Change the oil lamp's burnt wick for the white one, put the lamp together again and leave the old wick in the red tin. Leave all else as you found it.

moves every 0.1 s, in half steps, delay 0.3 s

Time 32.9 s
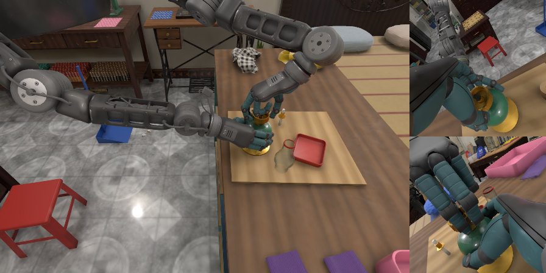C545 R537615376568546558565499424074t515502624i521590625m504590626r488584622e400573367 L536603374500600500600500507046t515484624i524423626m507423625r490459566e501545434

L500500500497390499500t502490499i499504499m499503499r500500498
L500502500497388499500t502483497i499507498m499505498r500500497
L497502499498388501500t502483497i499508498m499507497
L497502499498390501500t502483497i499509499m500508498r500500497
L497502497498392501500t503483497r500500497e462544542
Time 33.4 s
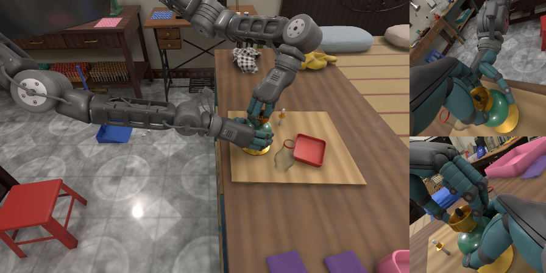C545 R537615376568546558565499424074t515502624i521590625m504590626r488584622e400573367 L536603374501600501553499585042t514483624i524426626m506426626r490459565e499568465

L499502496497392499500
L498502494497390499500r500500497
L498502494499388498500
L498500494499388498500
L498500494499388498500t505483497r500499498
